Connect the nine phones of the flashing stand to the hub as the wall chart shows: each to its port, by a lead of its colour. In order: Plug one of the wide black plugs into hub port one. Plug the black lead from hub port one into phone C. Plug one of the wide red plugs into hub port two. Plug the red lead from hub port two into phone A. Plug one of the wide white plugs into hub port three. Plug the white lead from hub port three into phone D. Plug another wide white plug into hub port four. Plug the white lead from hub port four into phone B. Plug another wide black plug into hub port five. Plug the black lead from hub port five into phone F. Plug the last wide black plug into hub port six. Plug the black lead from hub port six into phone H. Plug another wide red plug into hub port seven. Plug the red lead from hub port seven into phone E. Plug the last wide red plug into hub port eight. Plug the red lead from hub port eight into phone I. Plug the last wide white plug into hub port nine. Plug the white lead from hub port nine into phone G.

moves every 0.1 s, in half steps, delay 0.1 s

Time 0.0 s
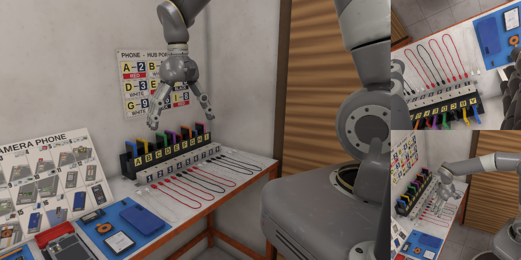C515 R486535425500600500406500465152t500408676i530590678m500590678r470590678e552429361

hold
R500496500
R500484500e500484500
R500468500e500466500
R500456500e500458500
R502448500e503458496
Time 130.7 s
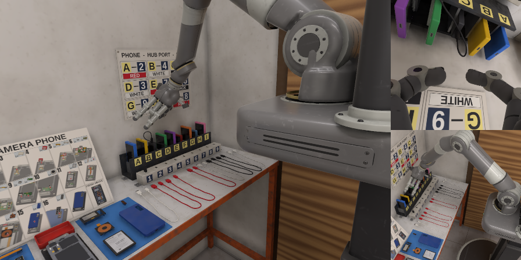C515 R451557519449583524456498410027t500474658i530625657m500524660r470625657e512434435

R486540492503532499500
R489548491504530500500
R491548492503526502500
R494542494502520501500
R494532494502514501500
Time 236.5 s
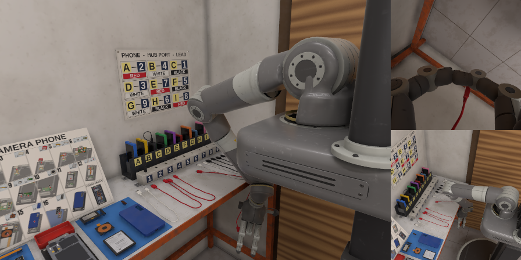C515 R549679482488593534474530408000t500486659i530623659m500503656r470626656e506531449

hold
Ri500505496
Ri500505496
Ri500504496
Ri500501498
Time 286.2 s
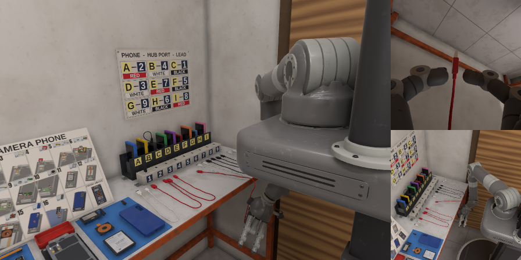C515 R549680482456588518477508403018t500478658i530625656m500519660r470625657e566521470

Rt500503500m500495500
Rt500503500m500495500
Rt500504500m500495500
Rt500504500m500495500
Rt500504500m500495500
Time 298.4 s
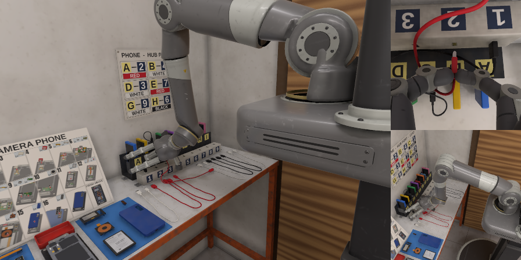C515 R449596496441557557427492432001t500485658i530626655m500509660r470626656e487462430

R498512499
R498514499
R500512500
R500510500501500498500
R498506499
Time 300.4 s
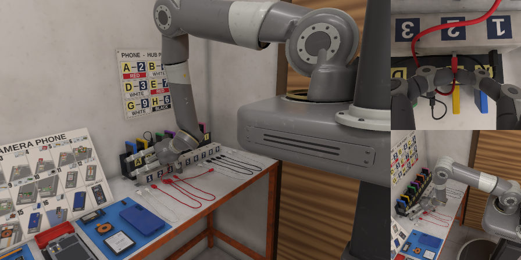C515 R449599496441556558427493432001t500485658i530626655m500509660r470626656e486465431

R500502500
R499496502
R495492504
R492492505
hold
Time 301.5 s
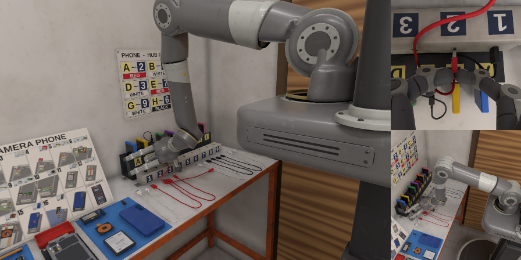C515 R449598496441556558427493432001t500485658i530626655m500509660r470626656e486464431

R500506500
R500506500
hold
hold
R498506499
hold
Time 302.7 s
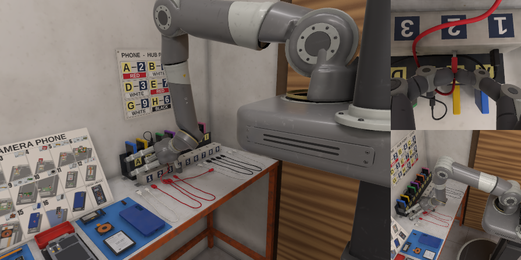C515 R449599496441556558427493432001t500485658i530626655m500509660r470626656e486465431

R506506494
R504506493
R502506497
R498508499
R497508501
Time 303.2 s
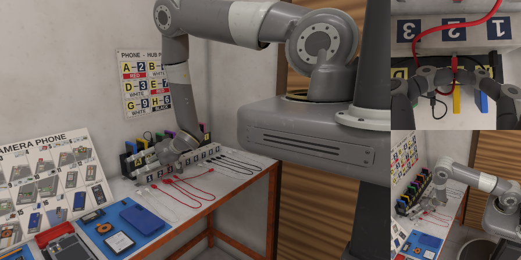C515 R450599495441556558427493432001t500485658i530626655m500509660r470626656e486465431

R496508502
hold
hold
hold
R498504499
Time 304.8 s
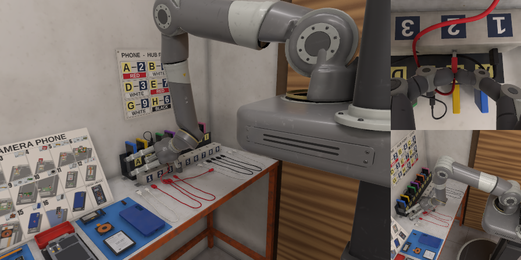C515 R449599496441556558427493432001t500485658i530626655m500509660r470626656e486464431

R498504499
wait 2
R500506500
R502506501
R503506499
R504506498
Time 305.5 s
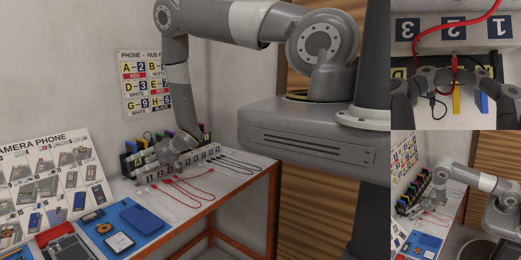C515 R449599496441556558427493432001t500485658i530626655m500509660r470626656e486465431

R504506498
R505506496
R505506496
R505506496
R503506499
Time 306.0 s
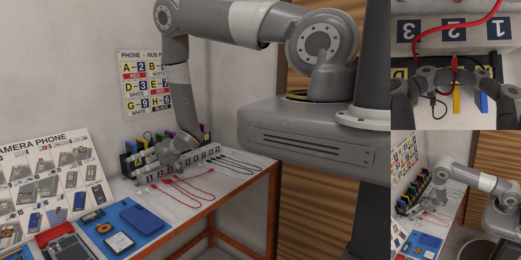C515 R450599495441556558427493432001t500485658i530626655m500509660r470626656e486465431

R499508502
R498508503
R496508502
R496510502
hold
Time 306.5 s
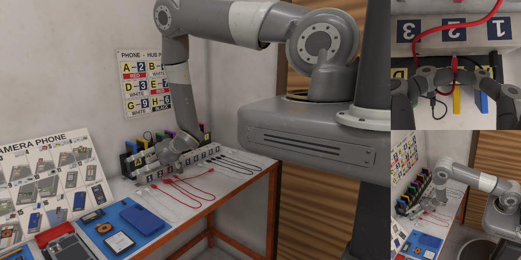C515 R450599495441556558427493432001t500485658i530626655m500509660r470626656e486465431

hold
R499510502500490500500
R499510502500484500500
R499510502498496499500
R499510502498514499500
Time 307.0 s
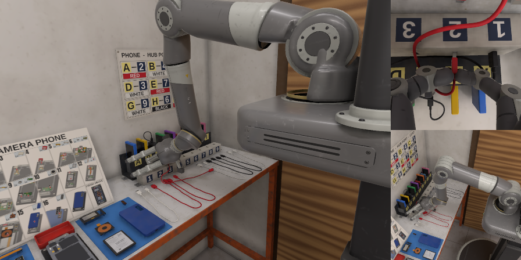C515 R450599495437556554431493428001t500485658i530626655m500509660r470626656e487466433

R497510501500522500500
R499510502500520500500
R499510502500504500500
R499510502500488500500
hold
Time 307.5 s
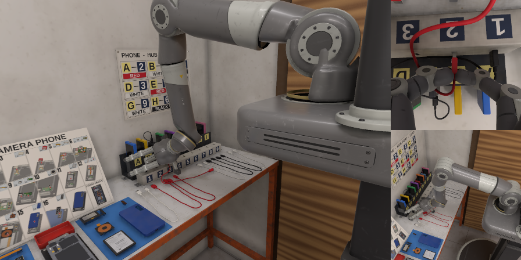C515 R450599496444556561424493436001t500485658i530626655m500509660r470626656e485465429

R502510501498496499500
hold
hold
R499510502
R498508503500500500500
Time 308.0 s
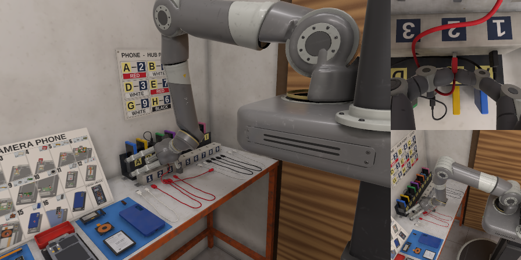C515 R450599496441556558427493432001t500485658i530626655m500509660r470626656e486465431

R498508503
R497508505
R495508504
R494508506
hold
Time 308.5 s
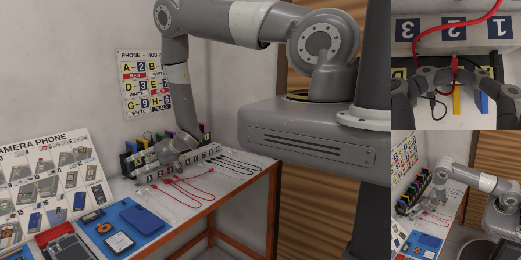C515 R449599496441556558427493432001t500485658i530626655m500509660r470626656e486465431

hold
hold
R499508502
hold
R499508502
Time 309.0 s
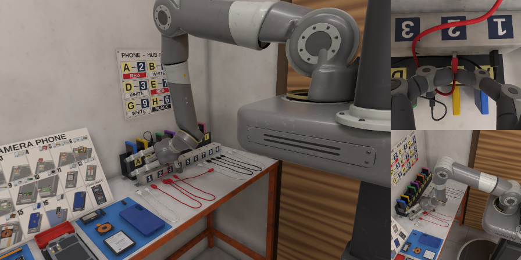C515 R449599496441556558427493432001t500485658i530626655m500509660r470626656e486465431

hold
hold
R500508500
hold
R500508500
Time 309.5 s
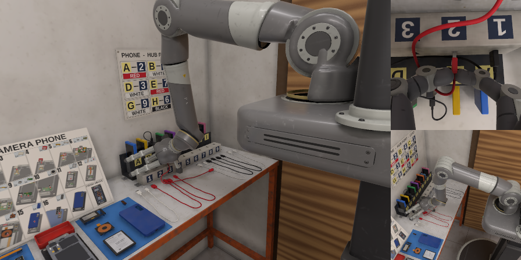C515 R449599496441556558427493432001t500485658i530626655m500509660r470626656e486465431

hold
hold
R501508498
R503508499
hold
hold
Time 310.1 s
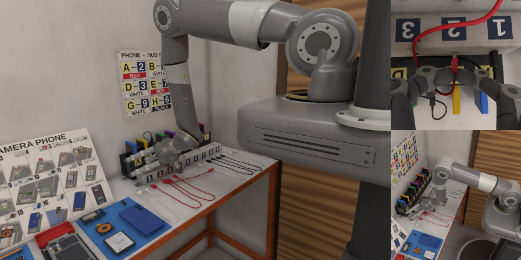C515 R449599496441556558427493432001t500485658i530626655m500509660r470626656e486465431

R501508498
R504508498
hold
hold
R504508498
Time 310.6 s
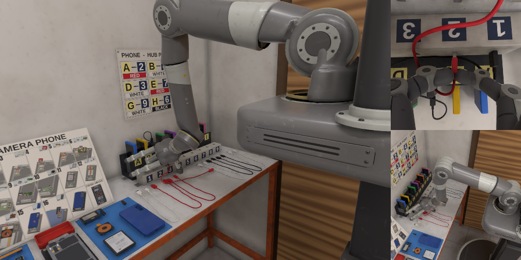C515 R450599495441556558427493432001t500485658i530626655m500509660r470626656e486465431

hold
hold
hold
R504508498
R505508496
hold
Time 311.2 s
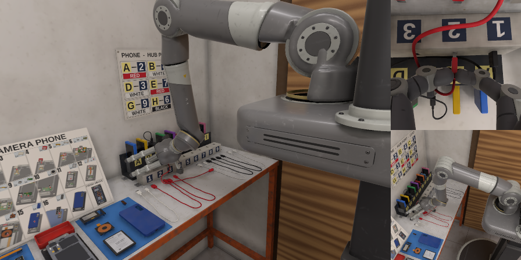C515 R450599495441556558427493432001t500485658i530626655m500509660r470626656e486465431

hold
hold
R504506498
hold
R504506498
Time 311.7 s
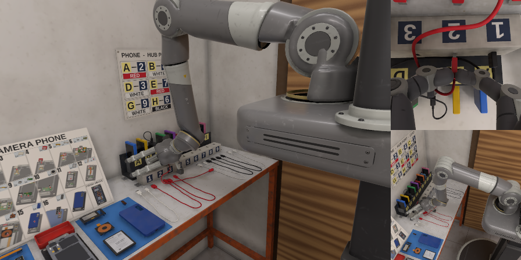C515 R450600495441556558427493432001t500485658i530626655m500509660r470626656e486465431

hold
hold
hold
hold
R504506498
hold
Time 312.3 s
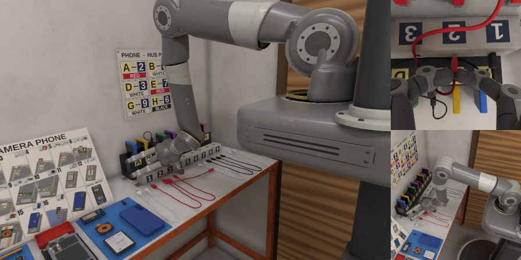C515 R451600494441556558427493432001t500485658i530626655m500509660r470626656e486465431

hold
hold
R499504502494500494500
R498504503487500490500
R497506505484500488500
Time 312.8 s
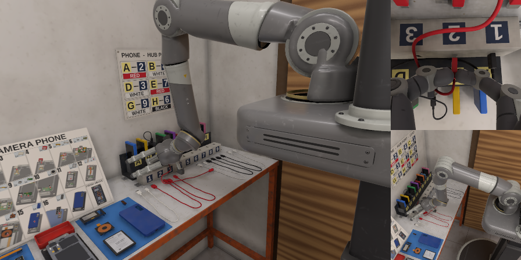C515 R451600494441558557427493432001t500485658i530626655m500509660r470626656e486464430

R497506505486502489500
R499506502491502492500
hold
R502508501
hold
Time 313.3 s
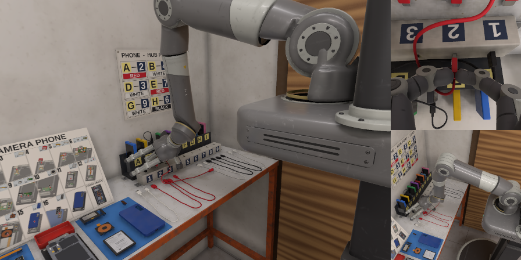C515 R450600495446567552426492433001t500485658i530626655m500509660r470626656e487459429

hold
R502504501
R502502501
R503502499
R504502498
hold
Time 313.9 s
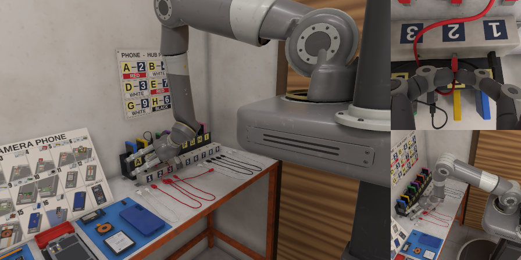C515 R450600495446567551426492433001t500485658i530626655m500509660r470626656e487459429

R503504499
R502506501
R502506501
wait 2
R500510500
R500512500
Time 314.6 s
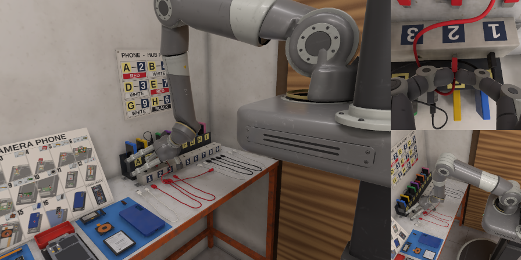C515 R451600495446567551426492433001t500485658i530626655m500509660r470626656e487459429

R502514501
R502518501
R500518500
R500520500
hold
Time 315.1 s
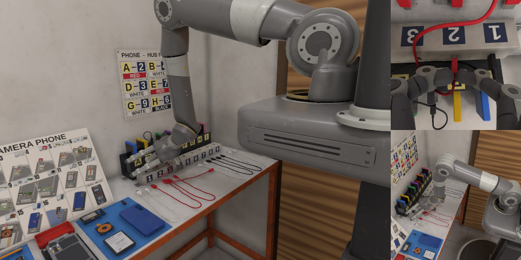C515 R451600495446567552426492433001t500485658i530626655m500509660r470626656e487460430

hold
R500520500
R500522500
hold
hold
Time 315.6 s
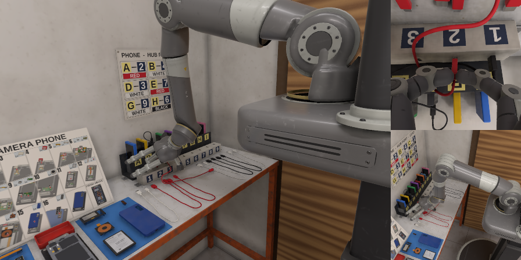C515 R451601495446566552426492433001t500485657i530626655m500509659r470626656e487461430

R500520500498490499500
R500520500498484499500
R500520500498498499500e504512512
R500518500498516499500
R499518497498522499500
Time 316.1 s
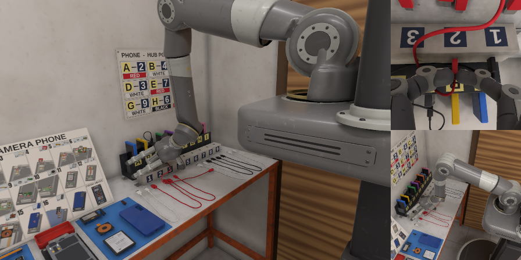C515 R451601495444567550429492430001t500485657i530626655m500510660r470626656e489461432

R499518497498520499500
R499518497498504499500
R501518498500490500500
R503518499499492502500
R501518498497498501500
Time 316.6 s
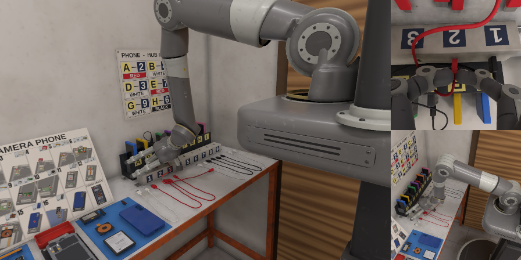C515 R451601495446566552426493433001t500485657i530626655m500509659r470626656e487461430

hold
hold
R501510498t500497501i500498502m500499498r500499501
R501502498t500493501m500511501
Rt500492501m500513500
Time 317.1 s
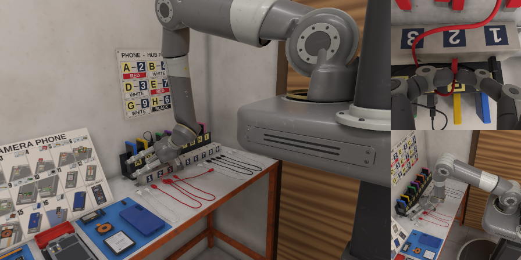C515 R451601495446567551427492433002t500484657i530626656m500510659r470626656e488461431

R500502500t500493501m500514501
Rt500497500m500504501
Rt500501500m500499501
hold
Rm500497500
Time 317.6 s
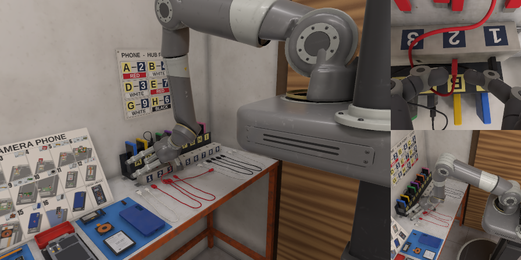C515 R451601495446567551426492433019t500478658i530624657m500521661r470625657e488460431

R500500500t500501500m500498499
Rt500499500m500500499
R504498498
R507496492
R513492487
R521488480
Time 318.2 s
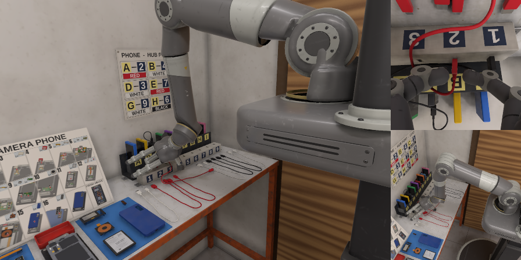C515 R452601493446567551426492433018t500478658i530624657m500520660r470625657e488460430

R528480473
R534476467
R538478464
R534480467
R525484478
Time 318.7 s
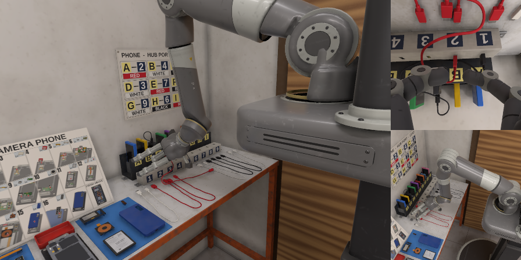C515 R461595485446567551426492433018t500478658i530624657m500520660r470625657e489453429

R515490486
R507496492
R501498498
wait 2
R506502494499500497500t500501499m500498499r500499501
R510504487498500496500t500503498i500496504m500495498r500497503
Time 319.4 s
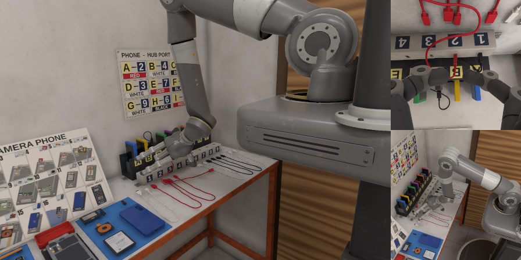C515 R464593482446567551426492433018t500478658i530624657m500520660r470625657e491450428

R511506486497498493500t500501500i500499500m500499500r500499500
R510508487496496488500t500503499i500497503m500497499r500498502
R499512497493496484500t500500501i500502498m500502502r500502498
R485514510491496483500
R470512526490496485500m500502501
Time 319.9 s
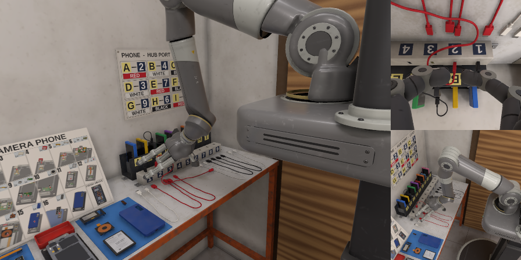C515 R466595479451573547427496431013t500480657i530623658m500517659r470624658e490449425

R461510542492498486500i500503497r500502498
R460512544495498490500
R463512538
R473512530498500499500
R480510521
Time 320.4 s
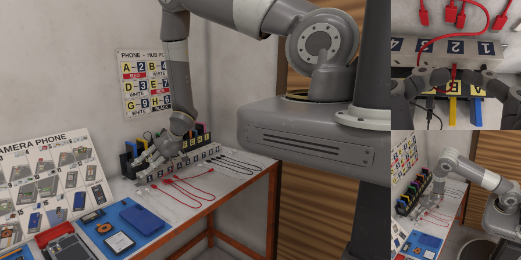C515 R456599489458581542429500430015t500480658i530622660m500519660r470623659e489450426

R487508513
R493504508
R496502502i500504496
hold
hold
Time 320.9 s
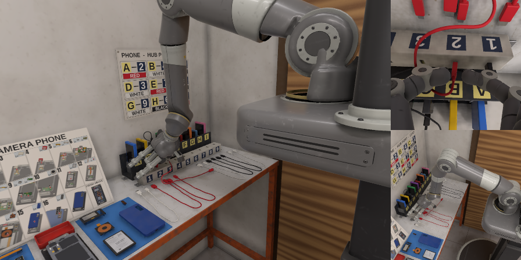C515 R453601492458581541429499430015t500480658i530622660m500519660r470623659e489453428

hold
R497500505i500505496
R494502510
R491502511i500503497
R490502508
R495502504
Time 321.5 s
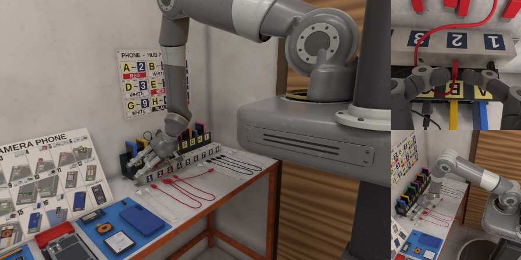C515 R451601494458581541429499430015t500480658i530625656m500519660r470623659e489454429

R499502502
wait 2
Rt500504500m500496500r500502498
Rt500505500m500495500
hold
Rt500499500m500495500
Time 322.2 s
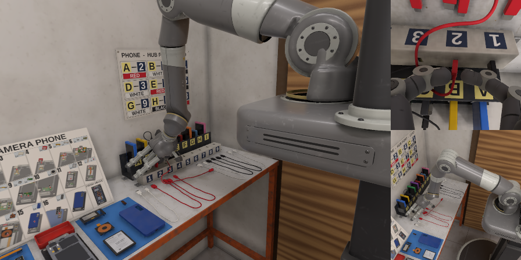C515 R451602495458581541429499430011t500482658i530625656m500516660r470622659e489455429

Rm500495500
Rm500495500
Rt500500499m500499500
Rt500506497i500497503m500492495r500501499
Rt500512494i500493506m500485490r500498502
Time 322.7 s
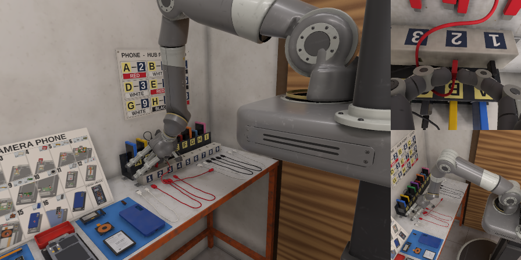C515 R451602495458581541429499430006t500482658i530625656m500511660r470622660e489455429

Rt500515492m500479486r500494505
Ri500492506r500492506
Ri500492506r500491507
Rt500513493i500492506m500479487r500493505
Ri500492505r500493505
